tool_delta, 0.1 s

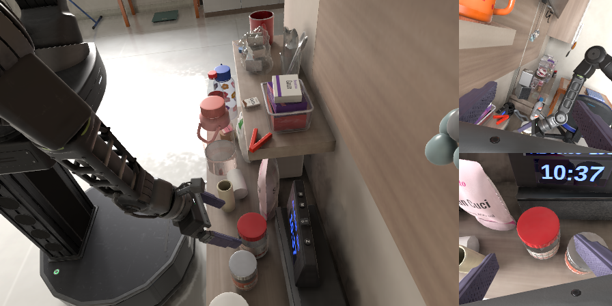R -70 623 399, 58 79 20, 33 -1 -94, 110. L -130 147 802, 27 12 -95, -95 -11 -28, 110. Camera 766, -7 70 71, 99 10 0

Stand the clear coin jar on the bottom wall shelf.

R505512502512499486500 L500500500500500500500
